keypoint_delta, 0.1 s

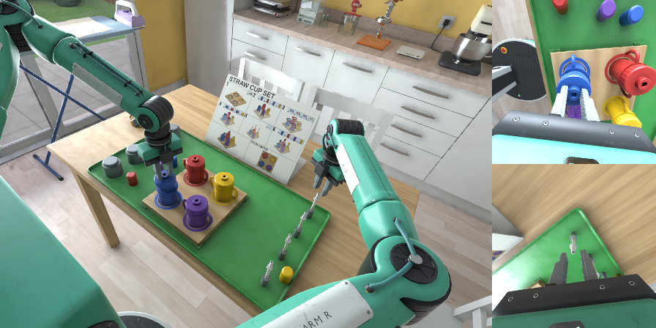R 289 568 539, 0 100 0, 48 0 -88, 24. L -189 574 561, 1 100 -1, 77 0 64, 23. Base. Camera 721, 7 67 74, 99 -10 0

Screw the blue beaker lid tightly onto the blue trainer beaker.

R500500500501501500501501500 L501500500481500485516500515 B500500500
